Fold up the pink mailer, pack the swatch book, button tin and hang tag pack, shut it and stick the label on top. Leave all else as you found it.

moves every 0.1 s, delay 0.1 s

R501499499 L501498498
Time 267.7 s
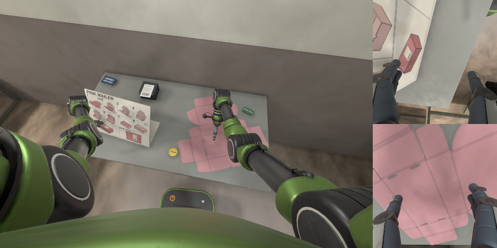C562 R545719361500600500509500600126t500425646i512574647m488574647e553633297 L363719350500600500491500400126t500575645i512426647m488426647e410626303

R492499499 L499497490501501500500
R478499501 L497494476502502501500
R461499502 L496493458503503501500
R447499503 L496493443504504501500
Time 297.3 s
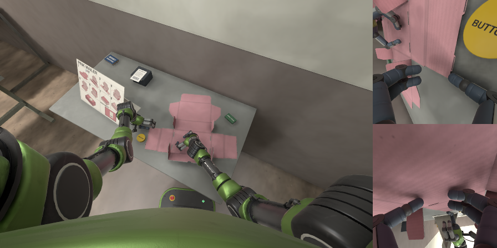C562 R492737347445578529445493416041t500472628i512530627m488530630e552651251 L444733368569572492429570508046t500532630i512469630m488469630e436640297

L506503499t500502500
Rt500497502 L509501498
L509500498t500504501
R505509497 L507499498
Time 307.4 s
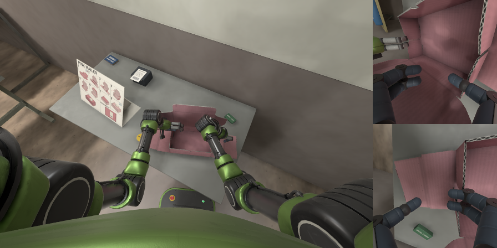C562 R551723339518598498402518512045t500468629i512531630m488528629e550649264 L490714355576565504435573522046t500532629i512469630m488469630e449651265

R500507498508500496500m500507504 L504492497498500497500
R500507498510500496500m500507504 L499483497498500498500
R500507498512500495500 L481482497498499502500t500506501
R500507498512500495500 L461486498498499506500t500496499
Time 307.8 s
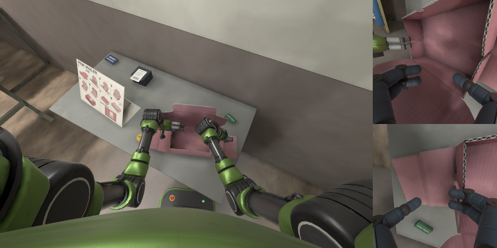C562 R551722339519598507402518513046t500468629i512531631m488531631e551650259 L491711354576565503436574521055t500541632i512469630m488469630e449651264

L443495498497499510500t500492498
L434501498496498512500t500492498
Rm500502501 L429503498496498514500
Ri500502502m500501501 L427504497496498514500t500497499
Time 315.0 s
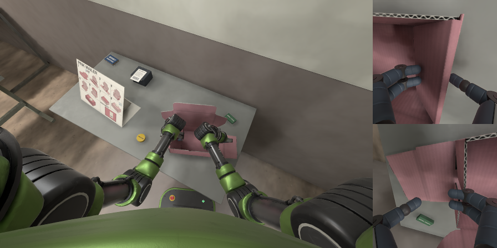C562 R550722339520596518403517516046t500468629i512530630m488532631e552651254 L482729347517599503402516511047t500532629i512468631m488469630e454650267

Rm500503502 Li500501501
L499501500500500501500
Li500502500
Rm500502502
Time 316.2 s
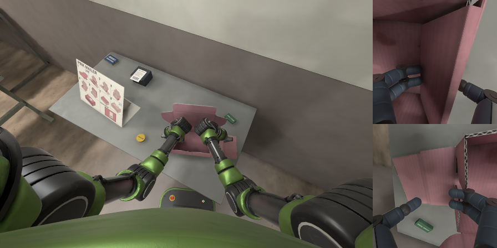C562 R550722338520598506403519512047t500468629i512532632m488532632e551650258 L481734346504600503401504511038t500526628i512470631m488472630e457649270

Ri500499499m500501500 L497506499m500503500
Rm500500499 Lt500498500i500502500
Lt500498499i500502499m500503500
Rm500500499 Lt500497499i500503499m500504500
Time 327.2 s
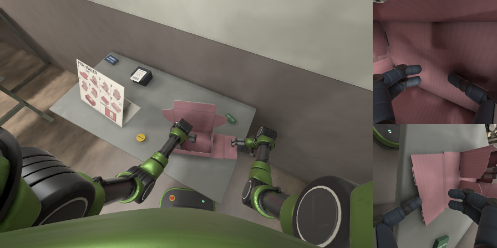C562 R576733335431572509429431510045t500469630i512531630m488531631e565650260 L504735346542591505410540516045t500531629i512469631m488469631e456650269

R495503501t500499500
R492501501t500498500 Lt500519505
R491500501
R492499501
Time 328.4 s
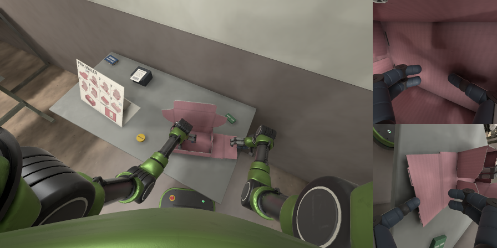C562 R574730336432572509428431510049t500465630i512531630m488531631e564650259 L504735346542591505410540516046t500532629i512469631m488469631e456650269

Rt500505499
R496499501
R495492501t500505499
R494483501
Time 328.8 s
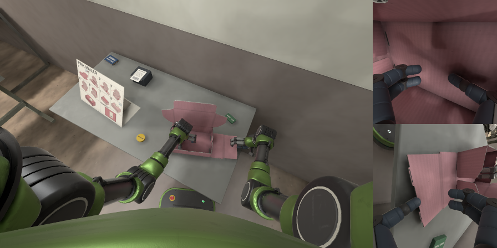C562 R574730336432572509428431510047t500467630i512531630m488531631e564650259 L504735346541591505410540516046t500532629i512469631m488469631e456650269

R491475501t500505499
R488469502
R485466502
R482464503t500503500
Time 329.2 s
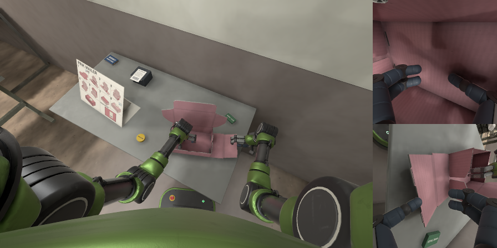C562 R572722336432572509428431510045t500469629i512531630m488531631e563650256 L504735346542591505410540516046t500532629i512469631m488469631e456650270

R478464503t500502500
R474463504
R468463504t500501500
R460463506t500500501
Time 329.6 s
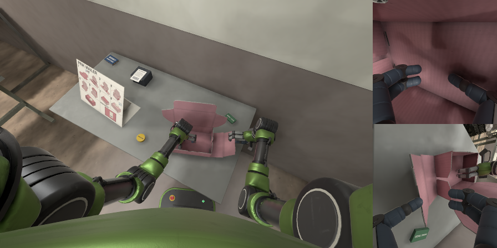C562 R565710337432573510428431510044t500470629i512531630m488531631e561651253 L504735346542591505410540516046t500532629i512469631m488469631e456650270

R450465507
R440469508t500499501
R430478510
R429487510t500498501
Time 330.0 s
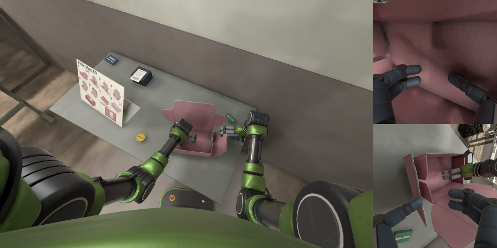C562 R550699339432573510428431510043t500471629i512531630m488531631e559651252 L504735346542591505410540516046t500532629i512469631m488469631e456650270

R457492505500499501500t500497501
R496493500502499500500
R533499496502500499500t500498500
R555506493502500497500 Lt500521505
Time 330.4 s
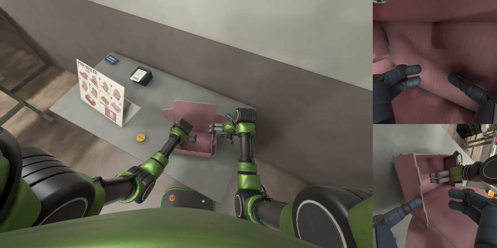C562 R539696340432573510428431509046t500467630i512531630m488531631e558651251 L505735346542591505410541516046t500532629i512469631m488469631e457650269

R565513492502500495500
R567518492502500493500
R566524492501501490500
R562527492500501489500t500501499
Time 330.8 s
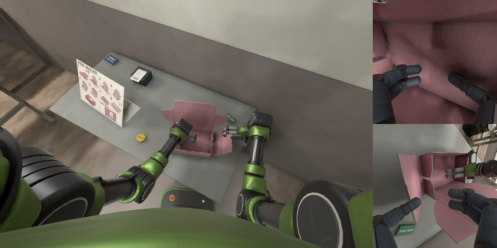C562 R560700338436576512425435507047t500467630i512531630m488531631e558651250 L504735346542591505410540516046t500532629i512469631m488469631e456650270

R552527493499501489500
R541524494499500490500t500501500
R526516496499500493500
hold
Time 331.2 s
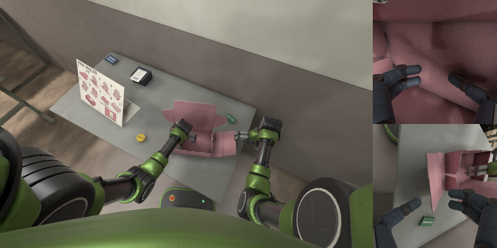C562 R577709336444582512418443508046t500468629i512531630m488531631e560651251 L504735346542591505410540516046t500532629i512469631m488469631e456650269

R504503500
hold
R499500501500500499500
hold
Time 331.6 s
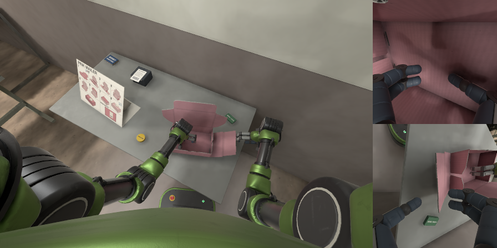C562 R579710335446584511417445508046t500468630i512531630m488531631e560651251 L504735346542591505410540516046t500532629i512469631m488469631e456650269

R504508500500500498500
R514522499499500495500
R519537499499501493500
R519547499499501493500
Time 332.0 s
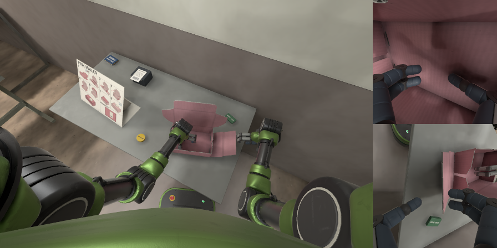C562 R582714335449585511415448508046t500468630i512531630m488531631e561651252 L505735346542591505410540516046t500532629i512469631m488469631e456650270

R504543501500500496500
R482527503500500501500
R463506505501500504500
R451489506501500506500
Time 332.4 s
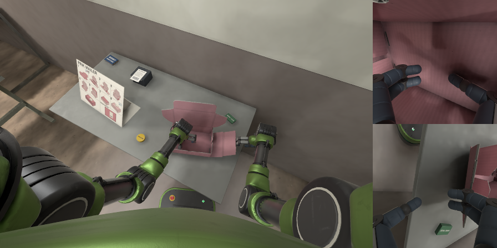C562 R582726336451586511414450509045t500468630i512530630m488530630e561651254 L504735346541591505410540516047t500533630i512469631m488469631e456650269

R446478506500500502500
R448468507500500498500i500501501
R450466506499500494500
R451469506499500492500m500501501
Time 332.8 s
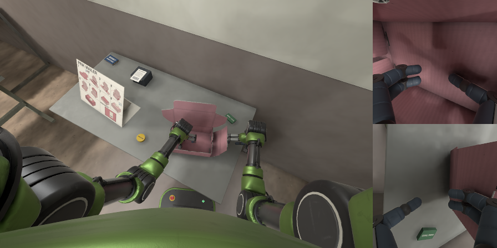C562 R566719337449586511415448509046t500468630i512531631m488531630e559651250 L505735346542591505410540516047t500533630i512469631m488469631e456650269

R450476507499500491500
R451486507499501493500
R453497507
R457508506499500500500 Lt500519505
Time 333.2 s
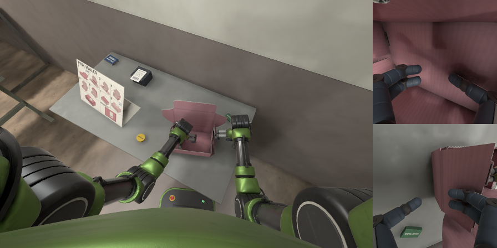C562 R550711339458590511410457510046t500468630i512531631m488531631e557652249 L504735346542591505410540516047t500533630i512469631m488469631e456650270

R463519505
R470527505500500499500
R476533504499500493500
R482537502498501484500m500499499
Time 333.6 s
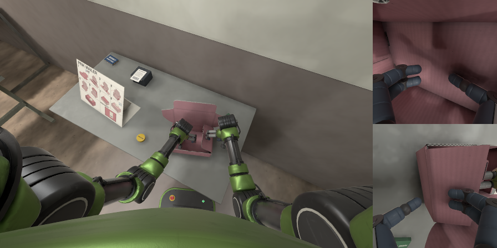C562 R539717341459590510410458510046t500468630i512531630m488531631e556651252 L505735346542591505410540516047t500533630i512469631m488469631e456650270

R487536502497501476500
R491532501497501473500
R495523501497501477500
R498513501498501485500 Lt500519505
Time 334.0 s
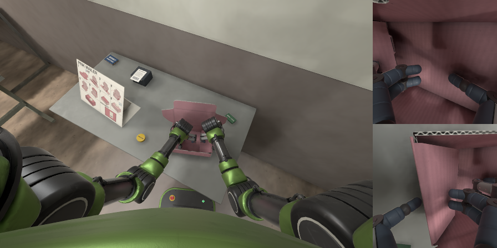C562 R535729341485599507402484512046t500468630i512532630m488531630e551650260 L505735346542591505410540516046t500532630i512469631m488469631e457650269

Rm500500501 Lt500519505
R500502500
Rm500500501
Ri500499500
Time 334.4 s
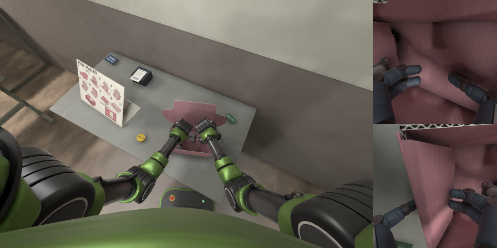C562 R535730341491599506401490513046t500468630i512532631m488531631e550649262 L505735346542591505410540516046t500532630i512469631m488469631e457650269

R500502500t500504500i500500501
R500505500499500497500t500505500i500499500
R501508500498500495500t500505500i500499500
R501510500497500494500t500501500m500499500
R502511500t500503498i500497499m500496498
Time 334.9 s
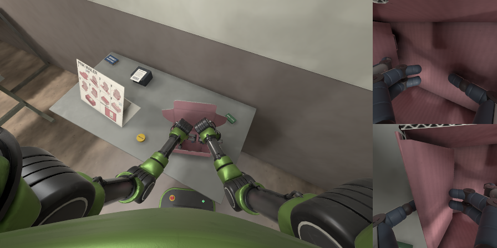C562 R536732341494600506401493513043t500472630i512532631m488531631e549649263 L505735346542591505410540516046t500532630i512469631m488469631e457650270

R503510500499500497500
R504509500t500503499i500497499m500496499
R503508500
R502507501t500502500i500498500
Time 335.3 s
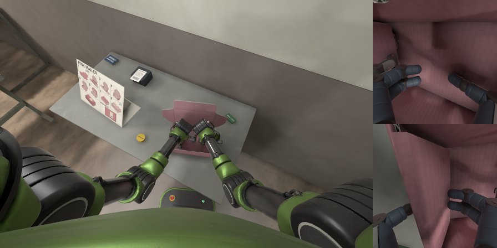C562 R537735341498600504401497513038t500474628i512530630m488529629e548648266 L505735346542591505410540516046t500532630i512469631m488469631e457650269

Rt500502500i500498500m500497501
Ri500498500
Rt500502500i500498500m500497500
Rt500502500i500497500m500497500
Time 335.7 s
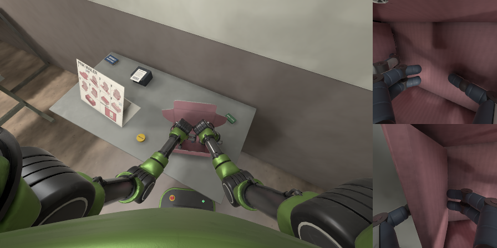C562 R537736341498600504401497513034t500477628i512528630m488527630e548648266 L505735346542591505410540516046t500532630i512469631m488469631e457650269

Rt500503499m500496499 L500500500500500500500
Rt500504499i500497500
Ri500496499m500495499 Lt500518504
Rt500504499i500496499m500495499
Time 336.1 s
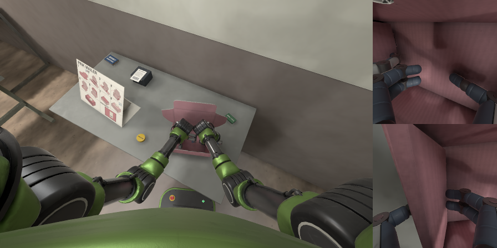C562 R537736341498600504401497513030t500479628i512526630m488525630e548648266 L505734346541591505409539516050t500536631i512469631m488469631e457650269

Rt500505499i500495499m500494499 Lt500512502
Rt500505498 L498505498t500510502
Rt500506498i500495499m500494499 Lt500508502
Rt500507497i500494498m500493498 Lt500506501
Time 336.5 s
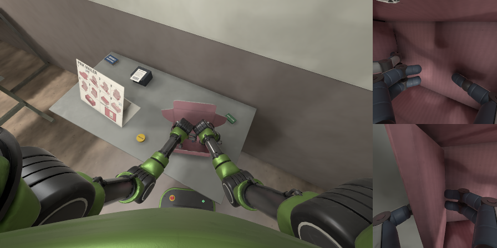C562 R537736341498600504401497513026t500480628i512524630m488523630e548648265 L505734346541591506409539516053t500539632i512469631m488469631e457650269

R500499499m500492498 L497509497499500498500t500505501
R500499498t500508496i500493497m500492497 L496516495498501496500t500504501
R500498497500500501500t500509496m500492497 L495518494t500504501
R500499497 L497517493498501496500t500505503
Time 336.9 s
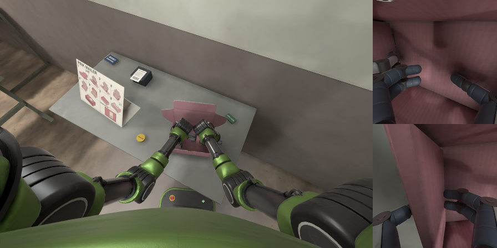C562 R537736340498600504401497513024t500481628i512522630m488522630e548648265 L504734346541591505410540516050t500536630i512469631m488469631e457650269

R501500498t500510495i500493497m500491496 Lt500506504
R502500499501500503500
R503500499501499507500t500511494i500492497m500490496 Lt500510506
R504500499502499512500
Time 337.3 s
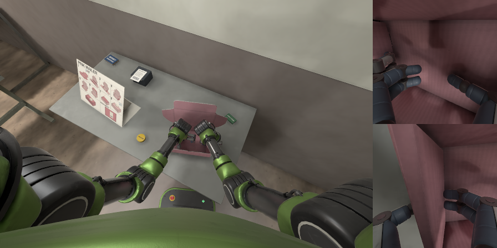C562 R538736340496600504401495513023t500481628i512522630m488522630e549649264 L504736346542591505410541517044t500530627i512469631m488469631e457650269

R504500499502499517500t500511494i500491496m500489495 Lt500511507
R504500498503499520500i500490496m500488495 Lt500512508
R504499499503500520500 Lt500513508
R503498499503500518500t500510496i500489495m500488494 Lt500514508
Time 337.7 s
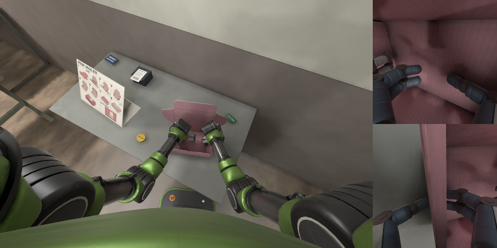C562 R538737340479598506403479512019t500485626i512521630m488521630e553650260 L504736346542591504410541517043t500529627i512469631m488469631e457650269

R502497500503500514500 Lt500515508
R502497500502499510500t500509497i500489495m500488494 Lt500515508
Rt500509496m500488494 Lt500516508
Rt500509496i500490495
